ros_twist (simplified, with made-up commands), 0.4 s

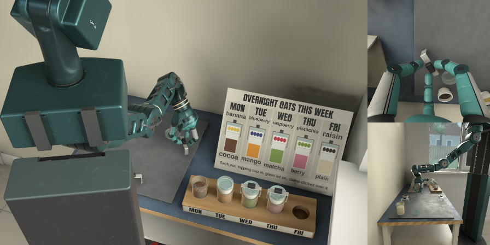R 502 -245 858, 0 0 -100, 76 65 0, 28, tips 0 -22 152, 19 11 152, -19 11 152. Base. Camera -588 -162 2012, 71 -5 -70, -9 -100 -2

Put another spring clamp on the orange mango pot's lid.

twist: {linear: {x: 0.000, y: 0.000, z: 0.000}, angular: {x: 0.00, y: 0.00, z: 0.00}}
gripper: {position: 0.005}
thumb: {thumb_x: 0.000, thumb_y: 0.021, thumb_z: 0.000}
index: {index_x: -0.013, index_y: -0.006, index_z: 0.000}
middle: {middle_x: 0.015, middle_y: -0.007, middle_z: 0.000}
cmd_vel: {linear: {x: 0.000, y: 0.000}, angular: {z: 0.000}}
